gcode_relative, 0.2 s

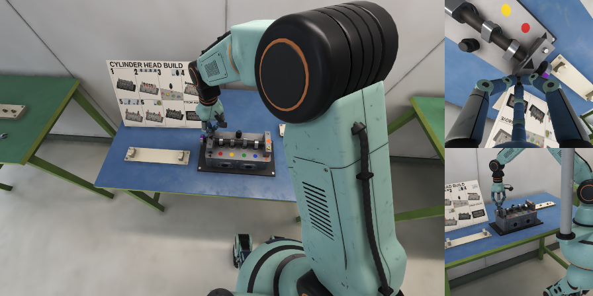R 447 287 162, -1 -1 -100, -11 99 -1, 8, tips 0 -12 146, 11 5 146, -10 6 146. Base. Camera 38 215 736, 49 3 -87, 7 -100 0

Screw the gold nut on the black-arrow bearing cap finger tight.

G91 G1 X-0.4 Y-0.2 Z-0.1 A-0.2 B-0.4 C-24.4 S0.0
